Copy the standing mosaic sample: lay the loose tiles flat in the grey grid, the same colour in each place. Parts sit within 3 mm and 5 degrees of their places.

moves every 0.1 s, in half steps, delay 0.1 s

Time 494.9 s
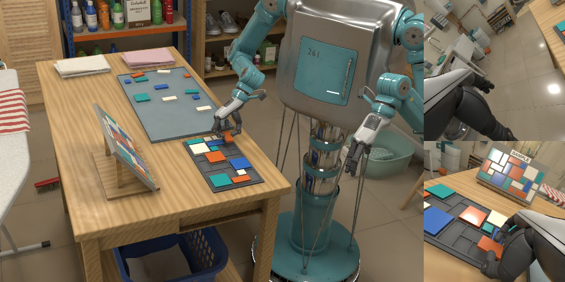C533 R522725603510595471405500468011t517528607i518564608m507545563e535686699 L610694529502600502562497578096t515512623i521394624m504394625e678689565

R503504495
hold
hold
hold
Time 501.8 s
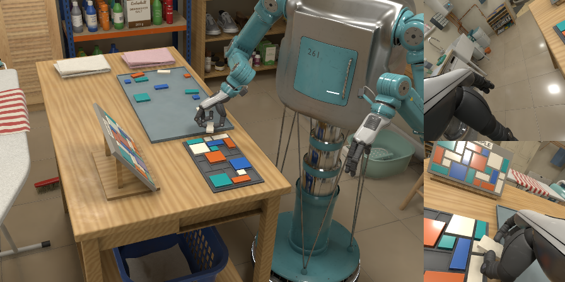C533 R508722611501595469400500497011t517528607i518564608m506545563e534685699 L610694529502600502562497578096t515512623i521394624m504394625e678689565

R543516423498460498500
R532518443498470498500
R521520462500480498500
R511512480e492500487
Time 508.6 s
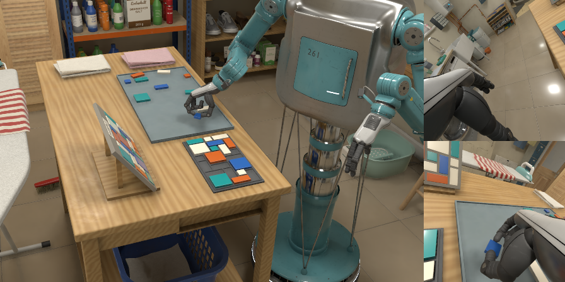C533 R496721628490595471405499532011t518529607i518564608m506545564e536682706 L610694529502600502562497578096t515512623i521394624m504394625e678689565

R506506377500448498500
R506508375498448498500
R506512377498450498500
R505514391498456498500e467500433
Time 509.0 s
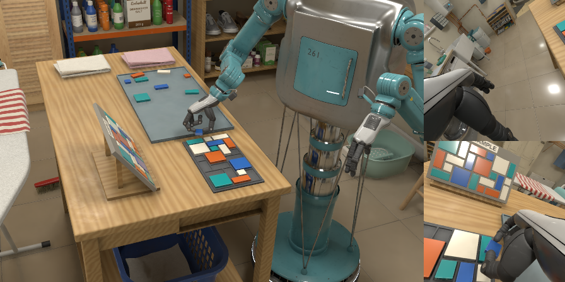C533 R497722602501595470400500495011t518529607i518564608m506545563e528686691 L610694529502600502562497578096t515512623i521394624m504394625e678689565

R503514408498462498500
R504518432498472500500
R504520453498480500500
R502514475
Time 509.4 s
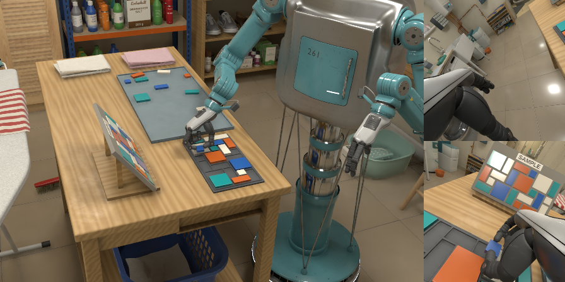C533 R498725583509595472405500468011t518529607i518564608m506545563e523686678 L609694529502600502562497578096t515512623i521394624m504394625e678689565

hold
Rt499505498i501494497
Rt499503498i501496498
Rt500502499m500500501
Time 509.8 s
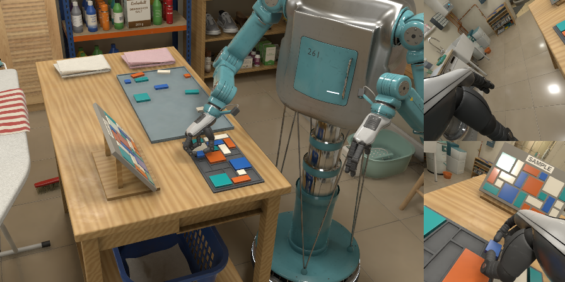C533 R499727580511595471407500464011t518529607i518564608m506545563e522686676 L610694529502600502562497578096t515512623i521394624m504394625e678689565

R500502502494498499500t500502499m500500502
R500504502485494497500
R500506502485494497500
R500510502
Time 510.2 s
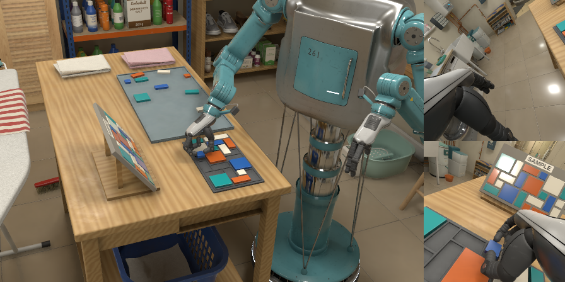C533 R499727580513593466408499462011t517529607i518564608m506545565e523686680 L610694529501600502562497578096t515512623i521394624m504394625e678689565

R500510500498498500500t500501499i500498499
R500508500t500501500i500499500
Rt500499500i500501500
Rt500498500i500502500
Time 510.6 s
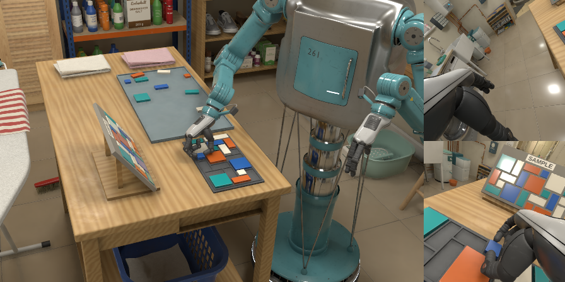C533 R499729580513592464408498460011t517529607i518564608m506545565e523686680 L610694529501600502562497578096t515512623i521394624m504394625e678689565

Rt500497501i500503500
Rt500497500
R500494500
R500484500t499498500
